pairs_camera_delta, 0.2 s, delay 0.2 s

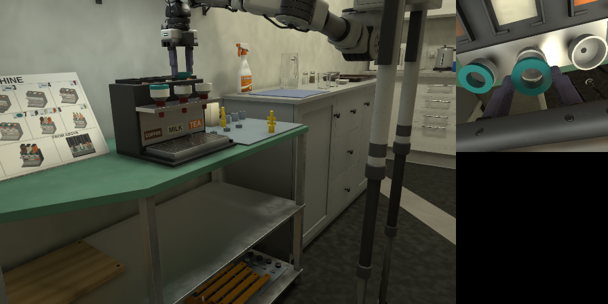R -142 -252 1054, 4 96 28, 62 -24 75, 53. Base. Camera 1103, -3 -96 -27

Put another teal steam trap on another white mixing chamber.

position x=-1 y=+1 z=-2 rotation rx=-0.2 ry=-0.1 rz=+0.2 grip=-10 | base forward=+0 left=+0 turn_left=+0.0
